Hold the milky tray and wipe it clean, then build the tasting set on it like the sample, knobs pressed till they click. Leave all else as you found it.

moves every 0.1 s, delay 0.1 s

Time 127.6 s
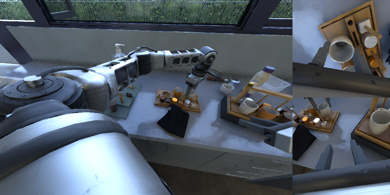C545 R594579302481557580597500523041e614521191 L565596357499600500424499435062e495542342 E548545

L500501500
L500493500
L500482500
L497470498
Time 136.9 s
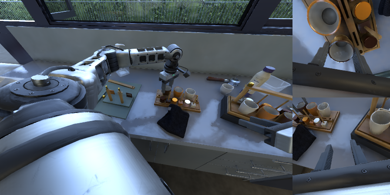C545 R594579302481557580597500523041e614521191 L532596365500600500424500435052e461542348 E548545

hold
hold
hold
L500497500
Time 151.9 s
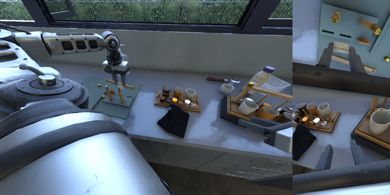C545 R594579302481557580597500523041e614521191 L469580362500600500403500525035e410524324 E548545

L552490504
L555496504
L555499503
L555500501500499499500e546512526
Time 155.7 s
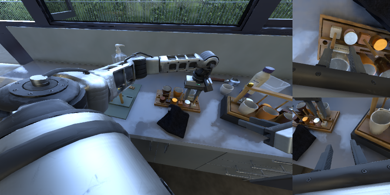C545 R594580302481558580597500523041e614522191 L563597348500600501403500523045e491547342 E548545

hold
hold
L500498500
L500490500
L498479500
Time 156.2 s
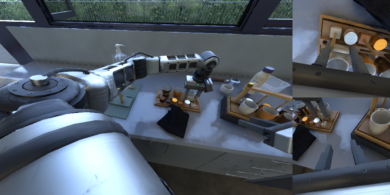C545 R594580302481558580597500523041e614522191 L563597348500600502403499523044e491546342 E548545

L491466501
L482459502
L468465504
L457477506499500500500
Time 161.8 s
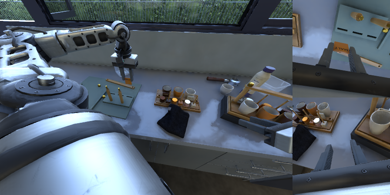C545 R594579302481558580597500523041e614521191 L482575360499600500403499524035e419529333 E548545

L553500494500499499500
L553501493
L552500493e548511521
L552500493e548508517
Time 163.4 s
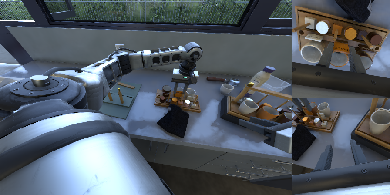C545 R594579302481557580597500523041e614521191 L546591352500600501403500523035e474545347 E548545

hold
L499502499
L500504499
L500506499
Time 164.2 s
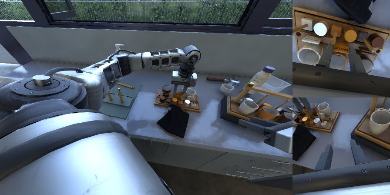C545 R594579302481558580597500523041e614521191 L546594352500600501403500523035e474546347 E548545

L500506500
L500505500
L500505500
L500505500
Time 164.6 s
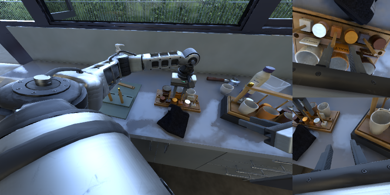C545 R594579302481557580597500523041e614521191 L546597352500600500403500523035e474547346 E548545

hold
hold
L500501500499500500510
L500501500499500500509
hold
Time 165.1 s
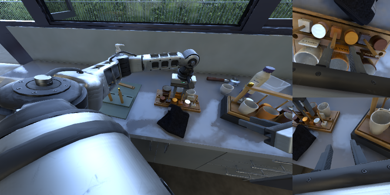C545 R594579302481557580597500523041e614521191 L546597352500600500403500523045e474547346 E548545

hold
L500498500
L500490500
L499480500
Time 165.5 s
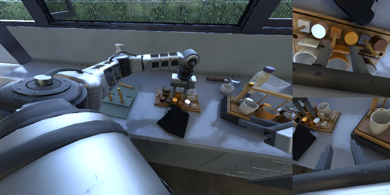C545 R594579302481558580597500523041e614521191 L546596351500600500403500523044e474547346 E548545

L494469500
L486461499500499500497
L473466498500498500500
L461476497500497501500
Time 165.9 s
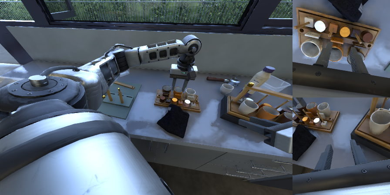C545 R594579302481557580597500523041e613521191 L539581351500600500402500521041e468541348 E548545

L455485496500497501500
L452490496500497500497
L451492496499497500500
L451493496499497501500
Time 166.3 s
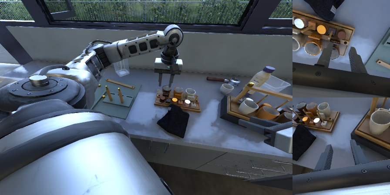C545 R594579302481557580597500523041e614521191 L519575350501600500401500517038e448538347 E548545

L451493496500497501500
L451493496500497500496
L451493496499497500500
L451493496499497501500
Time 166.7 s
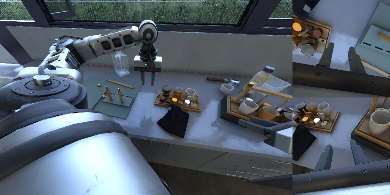C545 R594579302481557580597500523041e614522191 L497572348501600500401501512034e427532338 E548545

L451493496500497501500
L452492496500497501497
L454493496500497501500
L458496497500497500500e470486462
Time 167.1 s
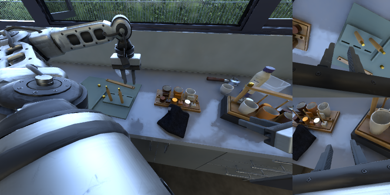C545 R594579302481557580597500523041e614522191 L476569346500600500400500507031e408523323 E548545

L468502498e479493470
L479506499e489495481
L490505500
hold
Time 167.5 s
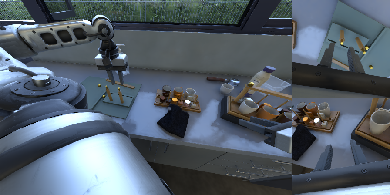C545 R594579302481557580597500523041e614521191 L466570346500600500400500506031e402520313 E548545

L500500500
hold
L501502500
L501516500
L501530501
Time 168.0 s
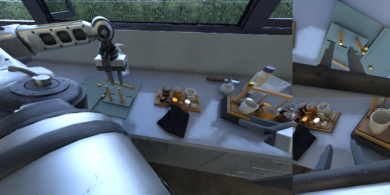C545 R594579302481557580597500523041e613521191 L466573346500600500400500506031e402520313 E548545

L501538500
L501539500
L500532500
L500523500
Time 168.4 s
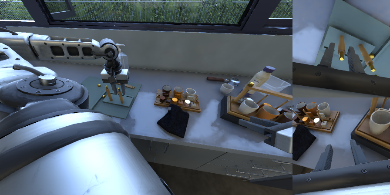C545 R594579302481558580597500523041e613521191 L466589346500600500400500505031e403519315 E548545

L500513500500500500500
L500505500
L500501500
hold
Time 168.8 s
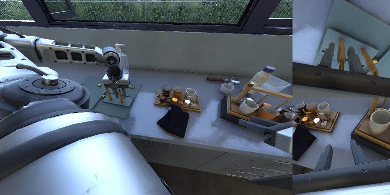C545 R594579302481557580597500523041e614521191 L467593346500600500400500505031e403519316 E548545

L500500500500500500476
hold
hold
hold
hold
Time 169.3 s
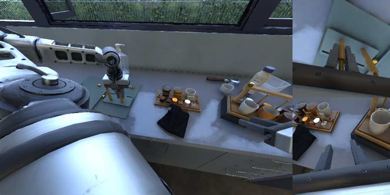C545 R594579302481558580597500523041e614521191 L467593346500600500400500505015e403519316 E548545

hold
L500489500
L502479500
L514475503
L527478507
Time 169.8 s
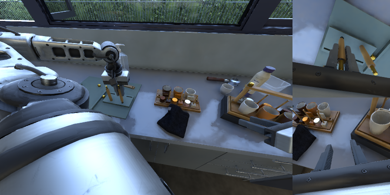C545 R594579302481557580597500523041e614521191 L469585346500600500400500506015e404520317 E548545

L539486510
L547492511
L549497511
L549499511
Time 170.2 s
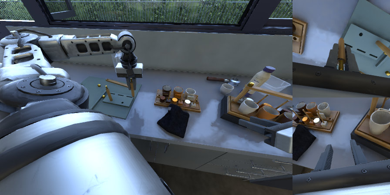C545 R594579302482558580597500523041e613521191 L488581351499600500400499506015e418529333 E548545

L550500511e545518530
L550501511
L547502511
L542504510
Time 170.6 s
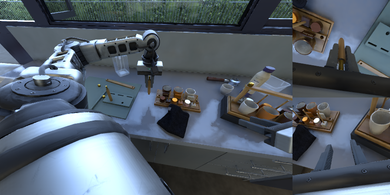C545 R594579302482558580597500523041e613521191 L510582355499600500400499506015e439536344 E548545

L532506508500499499500
L521508505
L511506502
hold
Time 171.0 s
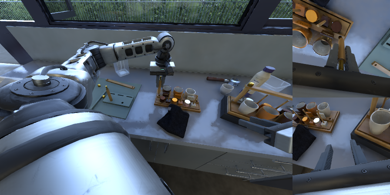C545 R594579302481558580597500523041e613521191 L520584358500600500400500505015e449539347 E548545

hold
hold
L499501500
L499503499501501500500
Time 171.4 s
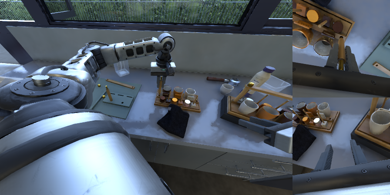C545 R594579302481557580597500523041e614521191 L520584358500600500400500505015e449539347 E548545

L499505499
L500505499501500500500
L500505500
L500505500
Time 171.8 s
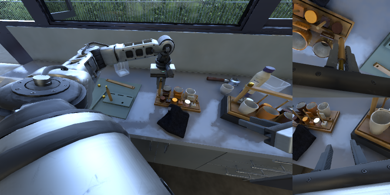C545 R594579302481558580597500523041e614521191 L520587357500600501400500505015e449540347 E548545

L500505500
L500506500
L500506500
L500505500
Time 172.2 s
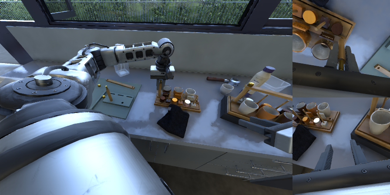C545 R594579302481558580597500523041e614521191 L520589357500600501400500505015e449541346 E548545

L500505500
hold
hold
hold
L500500500500500500515
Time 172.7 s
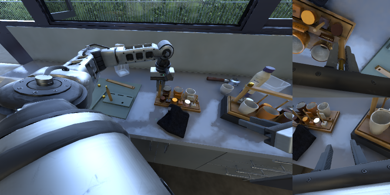C545 R594579302481557580597500523041e614521191 L520590357500600501400500505015e449541346 E548545

hold
hold
hold
L500492500
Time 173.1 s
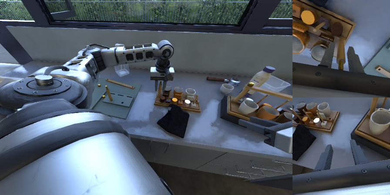C545 R594579302481557580597500523041e614521191 L520590357500600501400500505030e449541346 E548545

L500479500
L499465499
L497456499
L491453499500499500500
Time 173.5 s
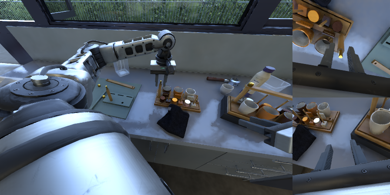C545 R594579302481557580597500523041e614521191 L519576357500600502400500505030e449537347 E548545

L481455498500498500500
L470462497500497500500
L460473496499496500500
L454484495499496501500
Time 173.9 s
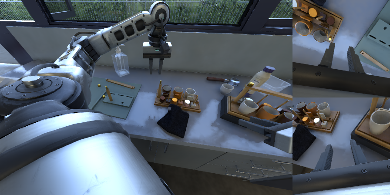C545 R594579302481557580597500523041e613521191 L507560356500600501400500501030e440532345 E548545

L451493494499497501500
L449498494500497500500
L449500495500497500500
L449500495499497501500
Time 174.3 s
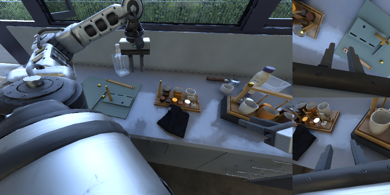C545 R594579302481557580597500523041e614521191 L485558354500600501400501496030e419528334 E548545

L449500495499497501500e460491463
L449502494499497501500e463493459
L450505494500496500500e467494456
L453512495500496500500e472495456
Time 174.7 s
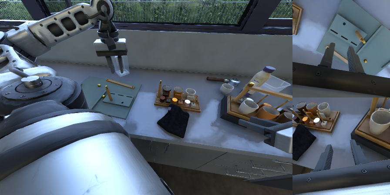C545 R594579302481557580597500523041e614521191 L462559351500600500400500491030e403524315 E548545

L460520496499497500500
L472524497
L485523499500499501500
L494516500
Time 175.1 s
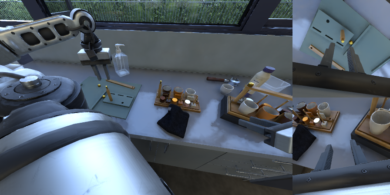C545 R594579302481557580597500523041e614521191 L450569350500600500401500488030e396523302 E548545

L499507500
hold
L500500500
hold
L500508500
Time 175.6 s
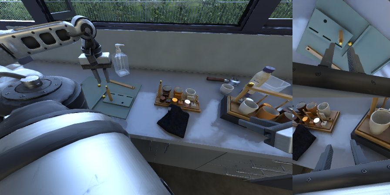C545 R594579302481558580597500523041e614521191 L449570350500600500401500488030e396522302 E548545

L501523501
L501535501
L501540500e501501502
L500536500e501503503
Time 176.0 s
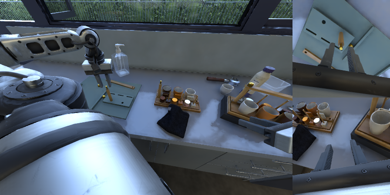C545 R594579302481558580597500523041e614522191 L449582350500600500401500487030e396522302 E548545

L500528500
L500518500
L500509500
hold
